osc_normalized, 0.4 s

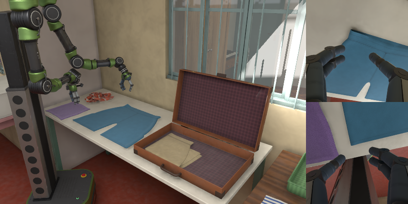R 165 153 950, 0 0 -100, 58 -82 0, 47, tips 0 -33 145, 12 32 146, -12 32 146. L 562 364 950, -1 0 -100, 82 -58 0, 48, tips 0 33 145, 12 -32 146, -12 -32 146. Base. Camera 649 -1702 1699, 6 92 -39, 100 -7 -2

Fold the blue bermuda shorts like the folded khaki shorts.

[0.003, 0.000, -0.167, 0.000, 0.000, 0.000, 0.24, 0.000, 0.000, 0.000, 0.000, 0.000, 0.000, 0.000, 0.000, 0.000, 0.000, -0.002, -0.165, 0.000, 0.000, 0.000, 0.24, 0.000, 0.000, 0.000, 0.000, 0.000, 0.000, 0.000, 0.000, 0.000, 0.000, 0.000, 0.000]
